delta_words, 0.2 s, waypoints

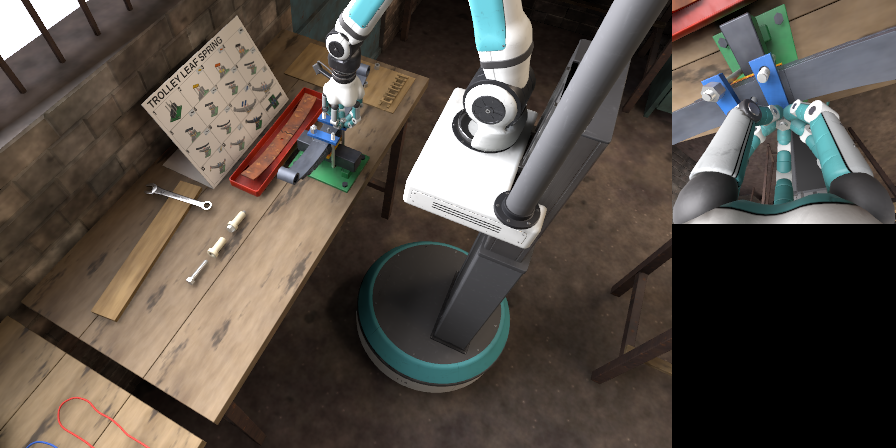R 17 906 905, 0 100 0, 98 0 -18, 13, tips 0 -14 146, 12 -5 145, 8 11 146, -9 13 145, -15 -6 146. Base. Camera 1923, 0 85 53, 100 0 0

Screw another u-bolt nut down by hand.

R right 1 up 1 cw 7 close 13t500509495i491505494m490490492r505488493l512506493 B500500500
